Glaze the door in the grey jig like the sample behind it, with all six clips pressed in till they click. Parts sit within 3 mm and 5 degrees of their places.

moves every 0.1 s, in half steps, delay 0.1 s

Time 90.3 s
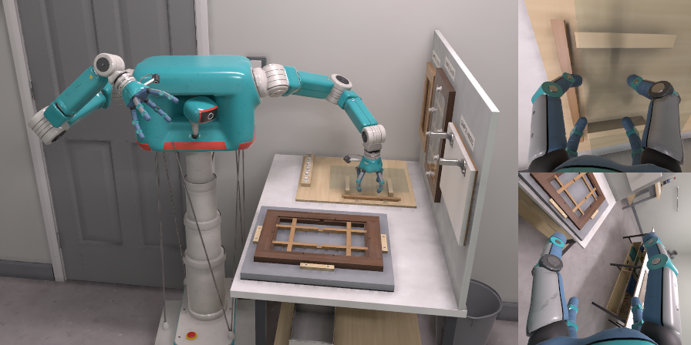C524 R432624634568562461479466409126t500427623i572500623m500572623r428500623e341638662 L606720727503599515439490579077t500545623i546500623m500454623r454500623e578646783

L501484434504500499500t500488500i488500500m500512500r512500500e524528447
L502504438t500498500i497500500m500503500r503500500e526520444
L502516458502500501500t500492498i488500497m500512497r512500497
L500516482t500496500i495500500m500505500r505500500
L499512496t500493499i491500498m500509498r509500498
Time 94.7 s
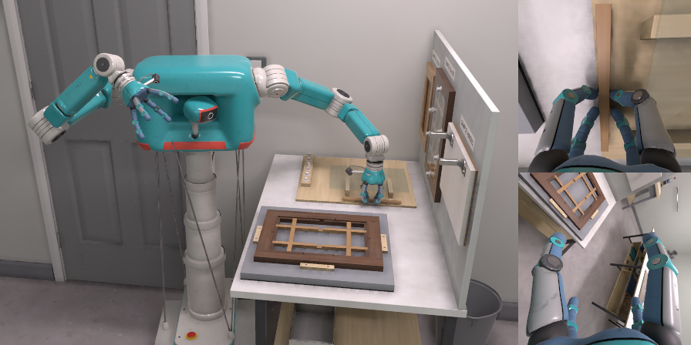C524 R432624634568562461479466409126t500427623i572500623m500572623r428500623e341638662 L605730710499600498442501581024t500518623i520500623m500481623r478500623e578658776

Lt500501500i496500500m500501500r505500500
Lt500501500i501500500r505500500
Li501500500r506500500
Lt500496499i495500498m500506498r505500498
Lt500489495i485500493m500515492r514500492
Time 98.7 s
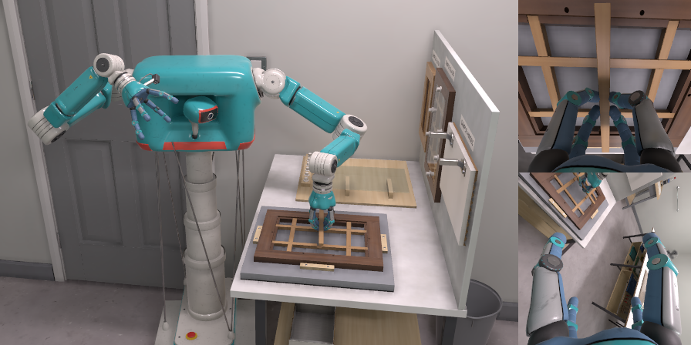C524 R432624634568562461478466409126t500427623i572500623m500572623r428500623e341638662 L551716637500600500580500560016t500515622i516500622m500485622r485500622e579662704

L500506502m499523486
Li478499487m499523486
Lm498523486
Lm498523486
Lm498523486
Lm498523486r520499490
L500498502t500484491i478499487m498523486
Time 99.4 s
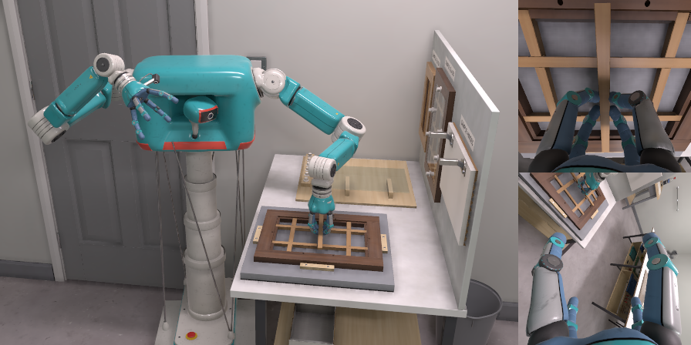C524 R432624634568562461479466409126t500427623i572500623m500572623r428500623e341638662 L551718637500600499580500560016t500515622i516500622m500485622r484500622e579663704

Li478499487m498523486
Li478499487m498523486r520499489
Li478499487m498523486r520499489
L499500502500502500500i478499487m498523486r520499489
L499504504498504500500i478499487m498523486r520499489
L499508506498506500500i478499487m498523486r520499489
L499512504i478499487m498523486r520499489
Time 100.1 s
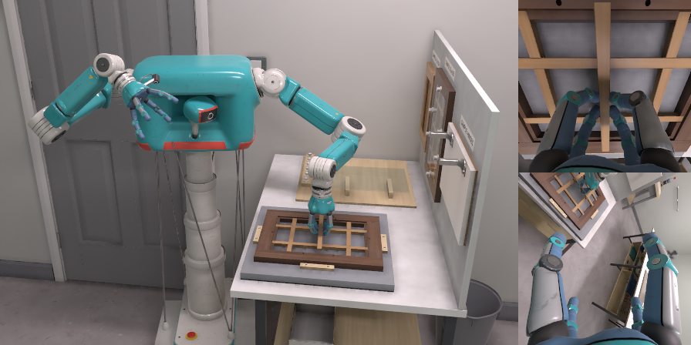C524 R432624634568562461479466409126t500427623i572500623m500572623r428500623e341638662 L550719637500600499581501559016t500515622i516500622m500485622r485500623e579663705

L499512502i478499487m498523486r520499489
Li478499487m498523486r520499489
L500500502i478499487m498523486r520499489
Li478499487m498523486r520499489
Li478499487m498523486r520499489
Li478499487m498523486r520499489
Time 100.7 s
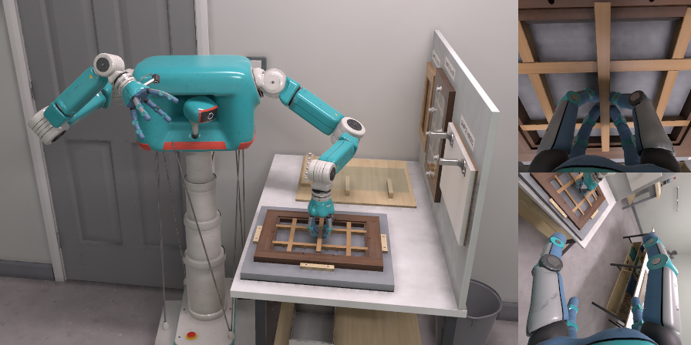C524 R432624634568562461479466409126t500427623i572500623m500572623r428500623e341638662 L550721637500600499582501558016t500515622i516500622m500485622r485500623e579664705

Li478499487m498523486r520499489
Li478499487m498523486r520499489
L500498502498498500500i478499487m498523486r520499489
L500502502i478499487m498523486r520499489
L500504502i478499487m497523486r520499489
L498506500i478499487m497523486r520499489
L498508500i478499487m497523486r520499489
L500508502i478499487m497523486r520499489
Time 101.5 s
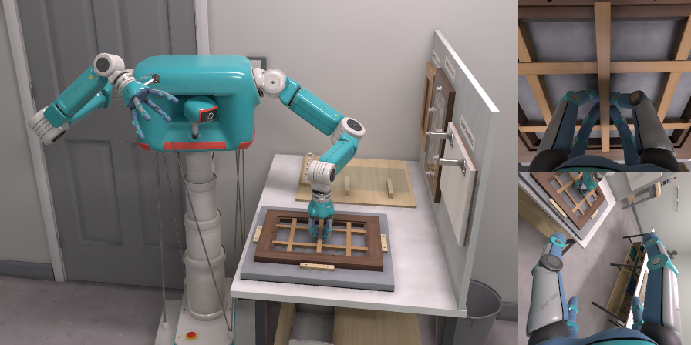C524 R432624634568562461479466409126t500427623i572500623m500572623r428500623e341638662 L550723637500600498581502558016t500515622i516500622m500485622r485500623e579664706

L500506502t499484491i478499487m497523486r520499489
L500504502t499484491i478499487m497523486r520499489
L500502502t499484491i478499487m497523486r520499489
Lt499484491i478499487m497523486r519499489
Lt499484491i478499487m497523486r519499489
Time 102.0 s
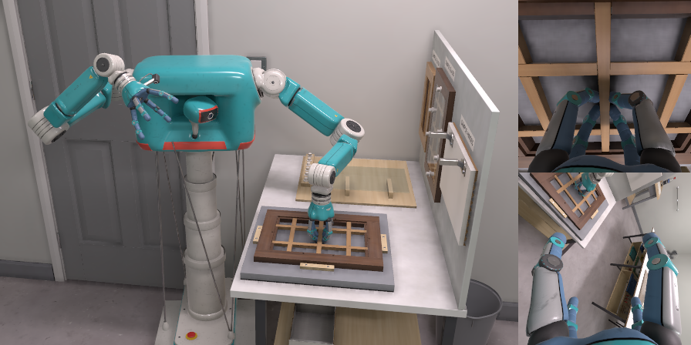C524 R432624634568562461479466409126t500427623i572500623m500572623r428500623e341638662 L550725637500600498581502558016t500515622i516500622m500485622r485500623e578665706

Lt499484491i478499487m497523486r519499489
Lt499484491i478499487m497523486r519499489
Lt499484491i478499487m497523486r519499490
Lt500492496i488499494m498513494r510499495
Lt500501500i499500500m500501500r501500500
Lt500502500i501500500m500499500r499500500
Lt500502500i502500500m500497500r498500500
Lt500503500i503500500m500497500r497500500
Lt500505500i505500500m500495500r494500500
Lt500506500i506500500m500494500r494500500
hold
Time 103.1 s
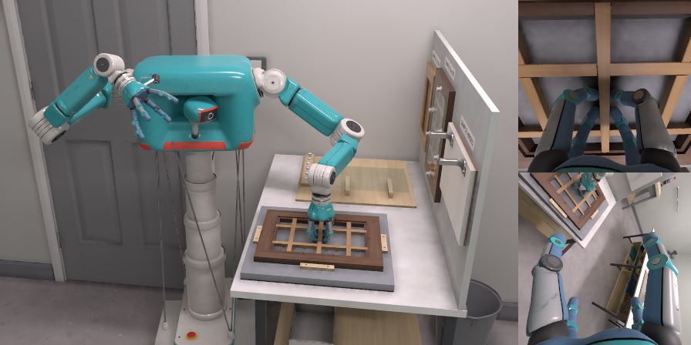C524 R432624634568562461479466409126t500427623i572500623m500572623r428500623e341638662 L550725637500600498581502558029t500521623i521500622m500479623r478500623e578665706

Li502500500m500497500r498500500
Li501500501m500499500
Lt500500501i500500501
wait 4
L500470502t500508500i508500500m500492500r492500500
L503440505498496500500t500517500i516500500m500483500r484500500
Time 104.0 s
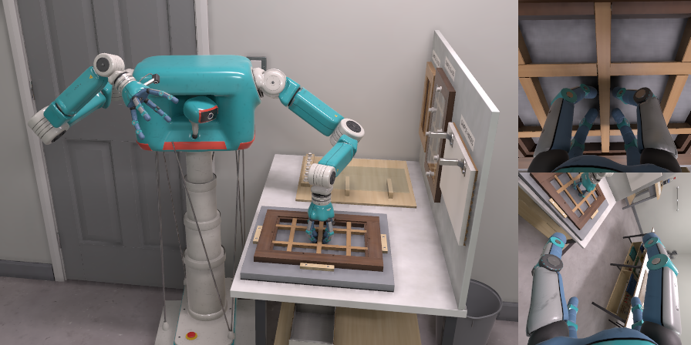C524 R432624634568562461479466409126t500427623i572500623m500572623r428500623e341638662 L550724637500600498581502558034t500524624i524500623m500476623r476500623e578665706

L515424527491490498500t500524500i524500500m500476500r476500500
L529428553486482495500
L541444575482476492500
L543462586477474489500e543450609
L545476592477474489500e532448616
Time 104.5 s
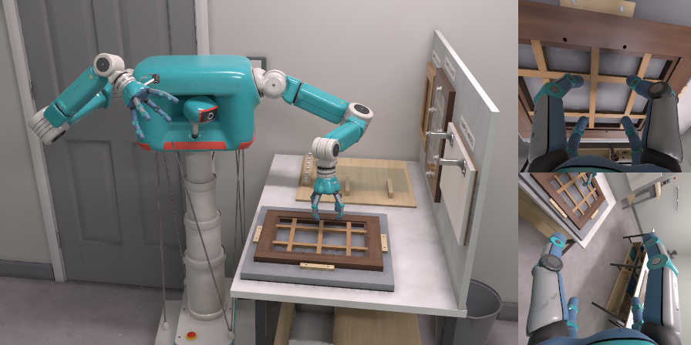C524 R432624634568562461479466409126t500427623i572500623m500572623r428500623e341638662 L559707652507599484570507571083t500548624i548500623m500452623r452500623e590652725

L547486592481472490500
L547492594486470491500
L548496596490466492500e501454605
L548498597497464497500e490472603
L548498596502464500500e481488601
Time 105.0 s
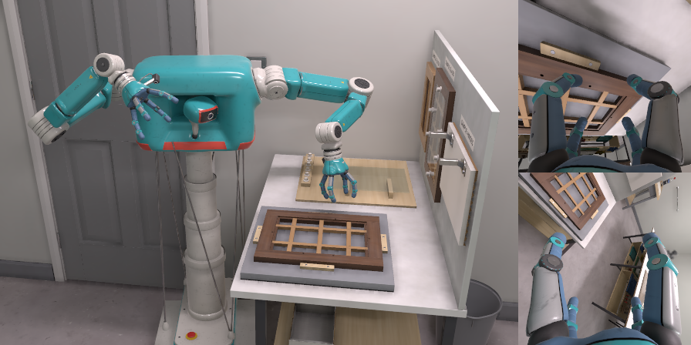C524 R432624634568562461479466409126t500427623i572500623m500572623r428500623e341638662 L572705677519595476547512588084t500549624i548500623m500452623r452500623e592639754

L545498594504464501500e474496597
L543498593505462503500e469496592
L542498591502462501500e461500587
L540498591502462500500e444532594
L538498592502462500500e427560592
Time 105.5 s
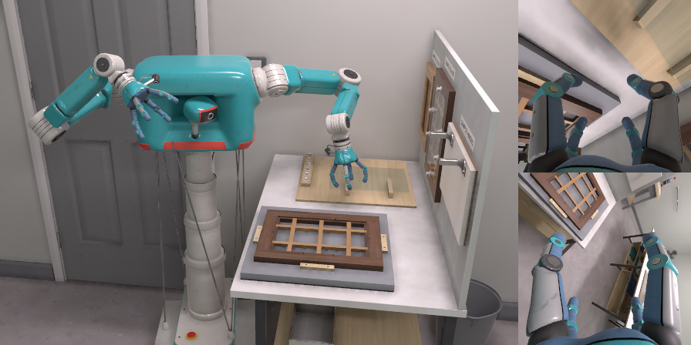C524 R432624634568562461479466409126t500427623i572500623m500572623r428500623e341638662 L585705701524596486514511598084t500549624i548500623m500452623r452500623e582641780

L538496592502464500500e417570582
L539496593501464498500e410568569
L537498594501462498500e406568555
L537498596502462501500e415558539
L538500598502464508500e431534531
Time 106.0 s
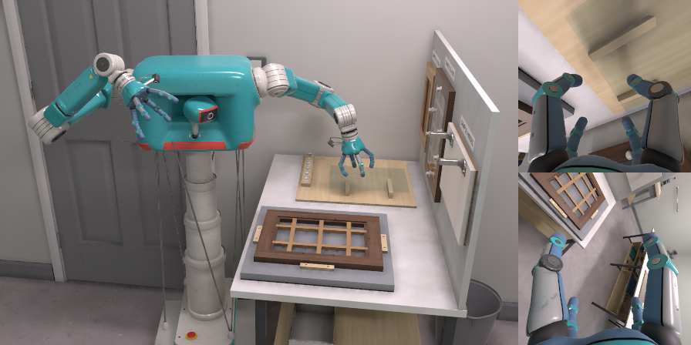C524 R432624634568562461479466409126t500427623i572500623m500572623r428500623e341638662 L594705725527596495482510598084t500549624i548500623m500452623r452500623e562656796

L538500598501466514500e445524521
L536500598500468518500e461512516
L536504598499470521500e475496516
L538510598499472521500
L537520594497476521500
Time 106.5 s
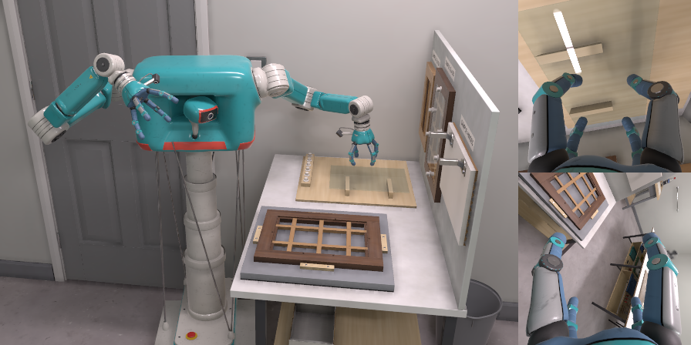C524 R432624634568562461479466409126t500427623i572500623m500572623r428500623e341638662 L606707754509600501450503587084t500549624i548500623m500452623r452500623e548660803

L533530585496480517500
L522538558497486511500
L512540532499490504500
L505528511
L501514504
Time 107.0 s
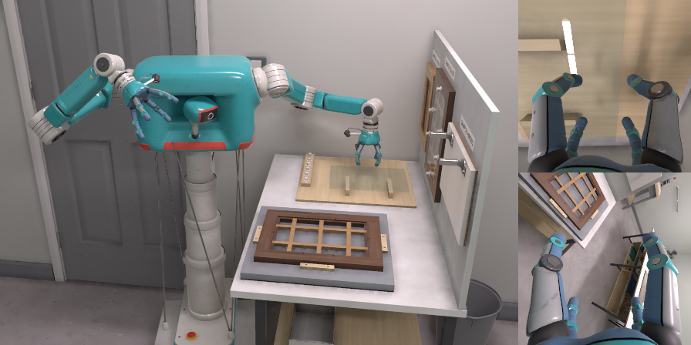C524 R432624634568562461479466409126t500427623i572500623m500572623r428500623e341638662 L611716768500600499440500580084t500549624i548500623m500452623r452500623e547661803

L500506502
L500502500
hold
hold
hold
L503504505490500500500e490522492
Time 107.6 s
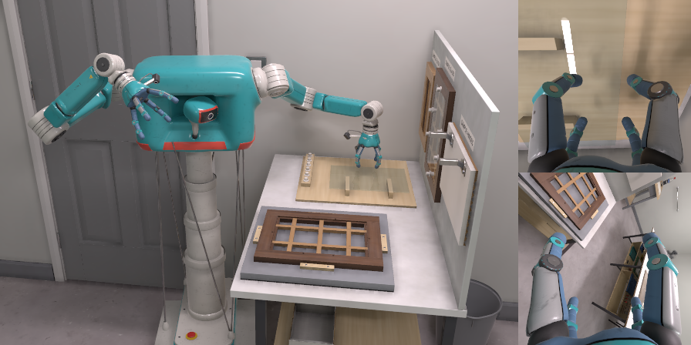C524 R432624634568562461479466409126t500427623i572500623m500572623r428500623e341638662 L611717768500600500440500580084t500549624i548500623m500452623r452500623e547661803

L507512511478500503500e482538486
L507520511474500502500e482534486
L506522509476500502500
L504522501484500502500
L500520492
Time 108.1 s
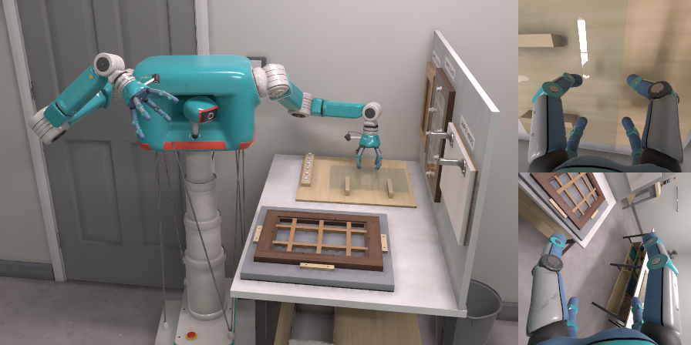C524 R432624634568562461478466409126t500427623i572500623m500572623r428500623e341638662 L612722770499598481440514579084t500549624i548500623m500452623r452500623e544668800

L499512486
L498504482
L496498476
L496498466
L495498462t500499499
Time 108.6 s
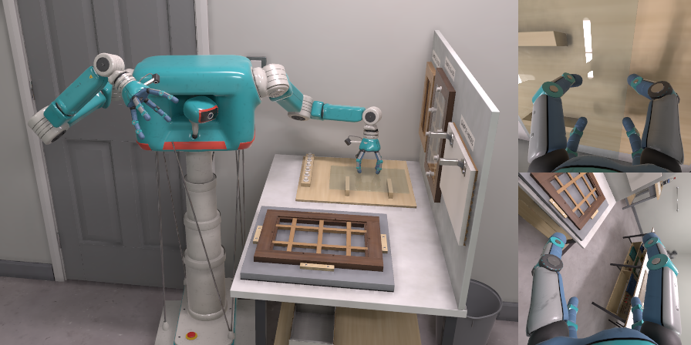C524 R432624634568562461479466409126t500427623i572500623m500572623r428500623e341638662 L612724765498598480440515579084t500549624i548500623m500452623r451500623e544670798

L495500462
L495500464
L495500462r501500500
L495500460
L495500462
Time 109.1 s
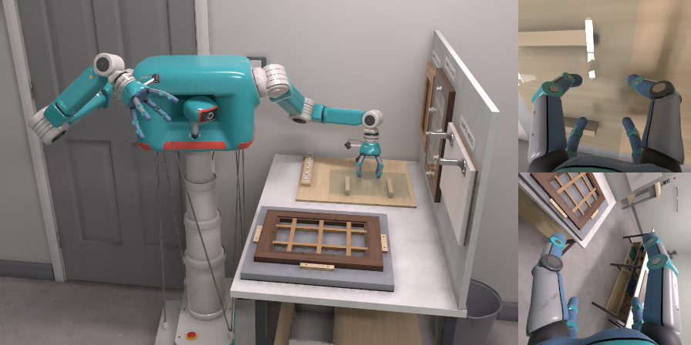C524 R432624634568562461479466409126t500427623i572500623m500572623r428500623e341638662 L610724754498598480440515579084t500549623i549500623m500451623r451500623e546673795

L495500464
L496500466
L496500474t500499501
L498498482
hold
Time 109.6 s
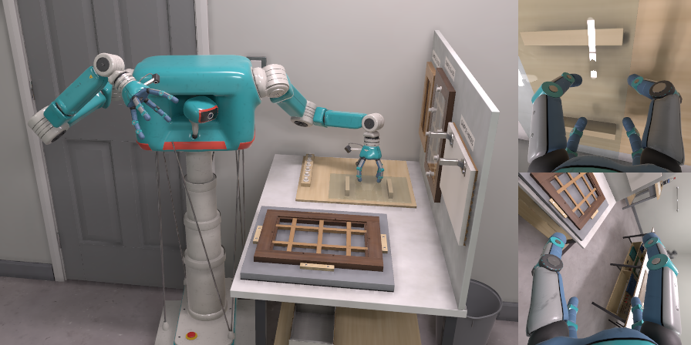C524 R432624634568562461479466409126t500427623i572500623m500572623r428500623e341638662 L609724747498598480440515579085t500549623i549500623m500451623r451500623e547674793

L500498500t500498500r502500500
hold
Lt500499500r501500500
Lt500501500
Lr499500500
R501502498t500504500i496500500m500496500r504500500 L500494500
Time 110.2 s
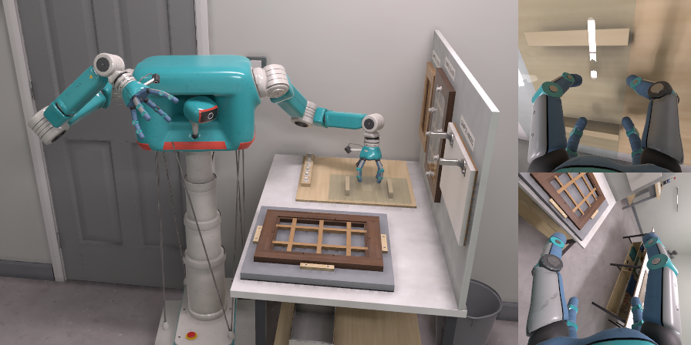C524 R432624634568562461479466409126t500427623i572500623m500572623r428500623e341638662 L609724746498598480440515579084t500548623i549500623m500451623r452500623e548674793

R507518488503500503500t500512500i488500500m500488500r512500500 L500470500
R514538474508500508500 L500442500
R521556460513498509500t500510499i489500499m500489499r511500499 L500418498502504500500e519476510
R528568452515498511500t500507499i490500499m500490499r510500499 L496404493502508501500
R529576448515500513500t500506500i489500500m500489500r511500500 L487398480503510503500
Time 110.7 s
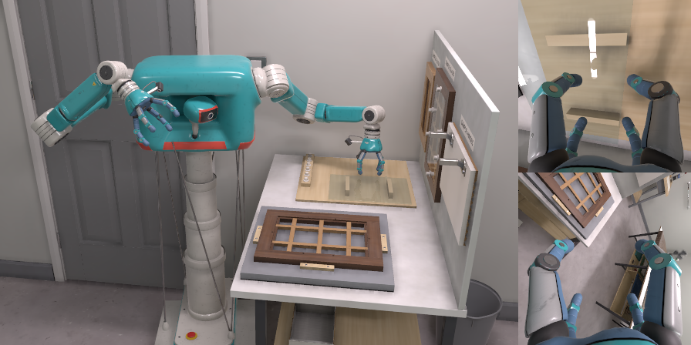C524 R435632629565567465481470407107t500439623i560500623m500560623r440500623e344641661 L609713745498598481441515579084t500549623i549500623m500451623r451500623e550671795

R528576446516500515500t500505500i495500500m500495500r505500500 L478402470503512505500
R528576446516498515500t500506500i495500500m500495500r506500500 L466416455503512505500e540450505
R530578445516498515500t500505500i499500500m500499500r501500500 L456430438503510503500e541454498
R531578447516500515500t500506501i483500499m500483499r517500499 L447450426503510503500e543458490
R531576447513500513500t500499500i498500500m500498500r502500500 L442470419503512503500e545464481
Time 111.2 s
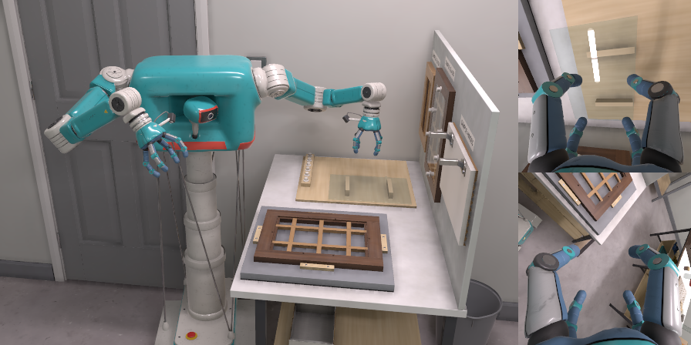C524 R443657613555581478486484402088t500449623i550500623m500551623r450500623e359645657 L600688733493598484450510586084t500549623i549500623m500451623r451500623e562657795

R530576445513500513500t500504500i492500500m500491500r509500500 L439486416501512504500e545482466
R528578446516500515500t500501499i506500500m500506500r494500500 L438494414501512504500e547496456
R527574450515500513500 L438498414501512504500e554478450
R526568453513500511500 L438498414501510506500e557474445
R519554460511500510500t500499500 L437498416501510506500
